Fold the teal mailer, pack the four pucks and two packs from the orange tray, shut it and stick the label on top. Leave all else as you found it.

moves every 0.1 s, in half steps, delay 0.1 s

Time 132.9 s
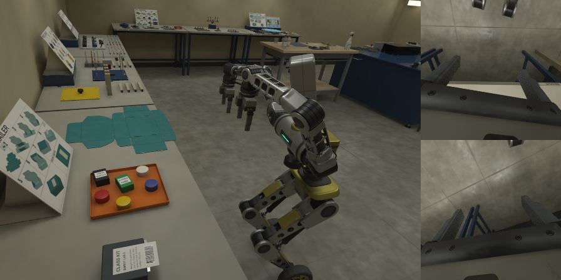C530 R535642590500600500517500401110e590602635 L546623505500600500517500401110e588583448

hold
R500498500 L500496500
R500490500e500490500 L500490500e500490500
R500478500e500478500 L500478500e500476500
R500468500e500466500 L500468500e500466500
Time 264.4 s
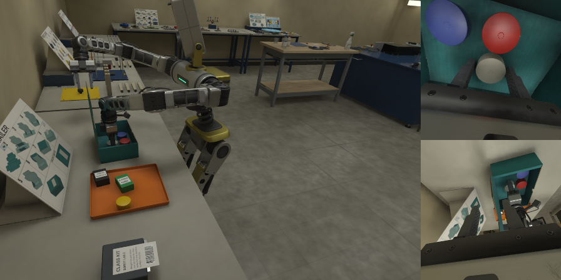C530 R358618557519587454591502542044e388587640 L396671522500600500543500410060e454595485

L505394491
L514390480500498500518
L536424447500480500500
L557470414501460498500e566468432
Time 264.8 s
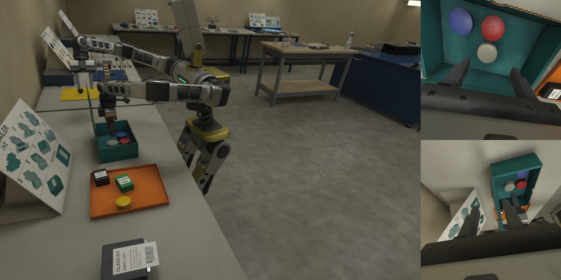C530 R358617557519587454591502542044e388587640 L400650516499600500549500413078e461583479

L569498394501452498500
L569508389501452498500
L567510386499452497500
L563510384498452499500
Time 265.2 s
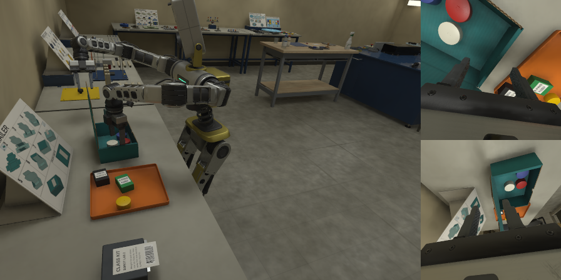C530 R358617557519587454591502542044e388588640 L414651492500600500577500436078e479582463

L558512381500454500500e581506456
L553512381501454498500e574508466
L546510378501452498500e567508474
L541510375498452499500
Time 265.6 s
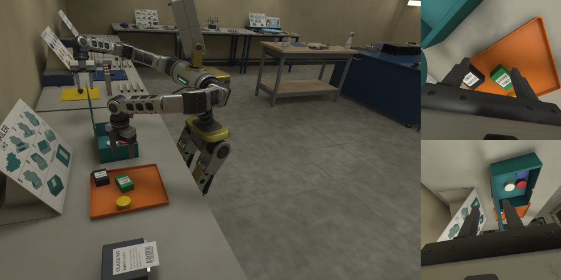C530 R358617557519587454591502542044e388588640 L426653466500600501594500467078e496583455

L536510375498454499500
L532510375498456499500
L527510381500458500500
L522508395500462500500
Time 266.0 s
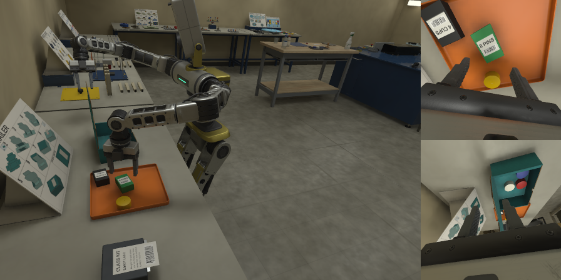C530 R358617557519587454591502542044e388588640 L434656439500600501600500500078e503587453

L518506415498470499500
L512504437498478499500
L506502465497488501500
hold
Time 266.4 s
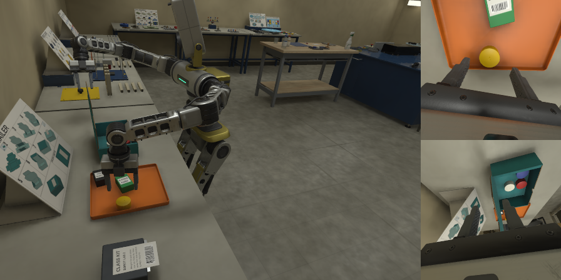C530 R358617557519587454591502542044e388588640 L437657425500600500598500518078e502589452

hold
L497500501500500500500
hold
hold
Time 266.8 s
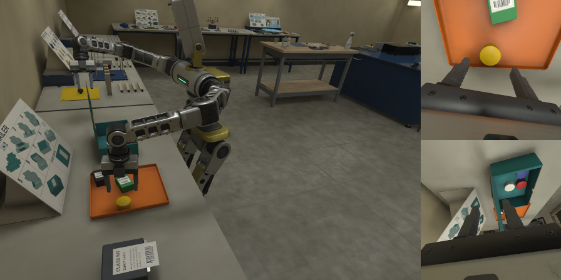C530 R358617557519587454591502542044e388588640 L436657425500600500598500518078e502589452

L500528500e493502501
L498554499e488514501
L499564497
L499562497
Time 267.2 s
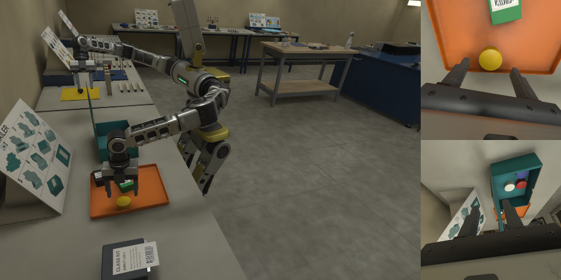C530 R358617557519587454591502542044e388588640 L436666425500600500598500518078e500592452

L500550500
L499536502
L500518500
L500506500500500500470
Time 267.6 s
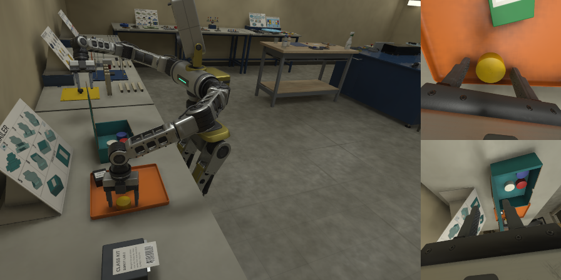C530 R358617557519587454591502542044e388588640 L436674425500600500598500518078e499596453

hold
L500498500
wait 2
L500498500500500500496
hold
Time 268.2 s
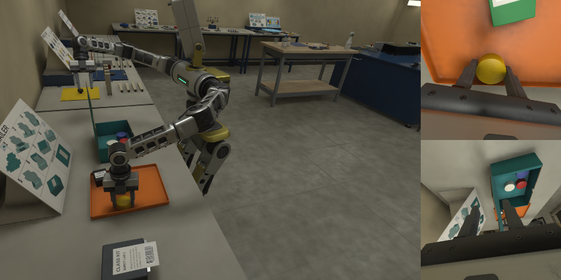C530 R358617557519587454591502542044e388588640 L436674425500600500598500518050e499596453

L501498498
hold
hold
hold
L499464502500500500505
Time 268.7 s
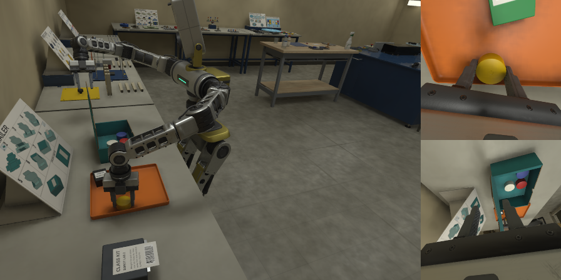C530 R358617557519587454591502542044e388588640 L436674425500600500598500518050e499596453

L499430506
L494414530
L486420558500508500500
L483446574500530500500
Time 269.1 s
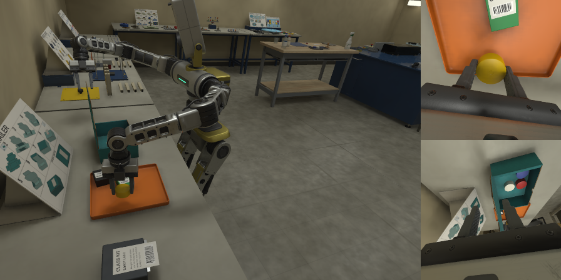C530 R358617557519587454591502542044e388588640 L435657431499600500599501516050e503588452

L480474584501550498500
L476490600501556498500e486482506
L473490616500554500500e478480509
L472490622500554500500e470482511
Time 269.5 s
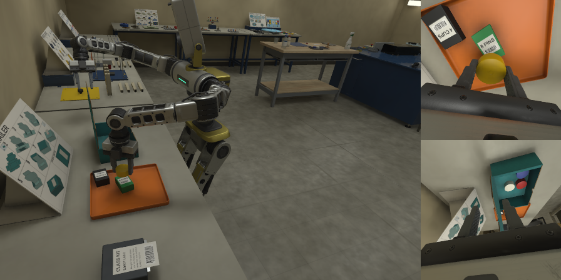C530 R358618557519587454591502542044e388588640 L430653453500600499597500477050e501584454

L471488624502554501500
L472490622503552499500
L472490622501552498500
L472490622500552500500
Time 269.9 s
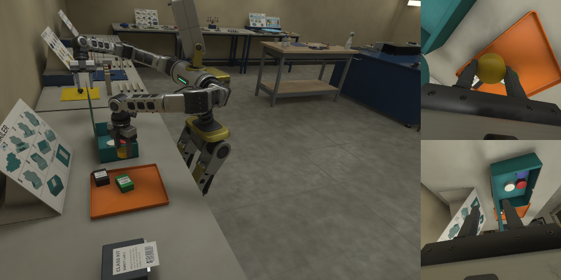C530 R358617557519587454591502542044e388588640 L423651479500600499580499440050e490582458

L473490621502552501500e435488535
L475490611502548501500e438486538
L477490598500542500500
L480492579500534500500
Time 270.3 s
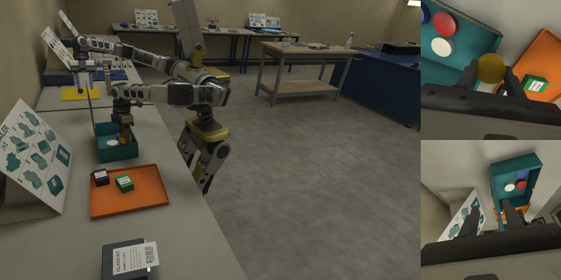C530 R358617557519587454591502542044e388588640 L418649504500600499554499416050e477579465

L484494562502526501500
L492498534502514501500
hold
hold
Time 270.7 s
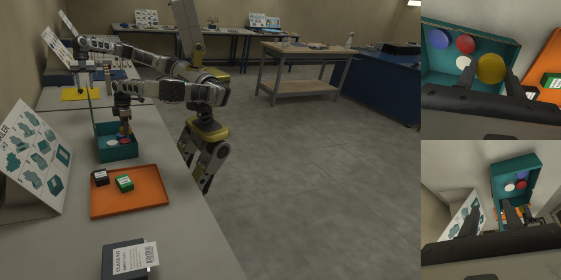C530 R358617557519587454591502542044e388588640 L416648512500600500543500410050e472579469

hold
hold
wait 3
L500528500
L500558500
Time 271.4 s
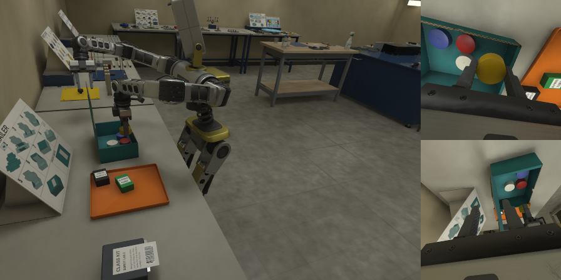C530 R358617557519587454591502542044e388588640 L416649512499600500543500410050e472580469

L500574500
L500576500
L500572500e487532504
L500562500e488526505
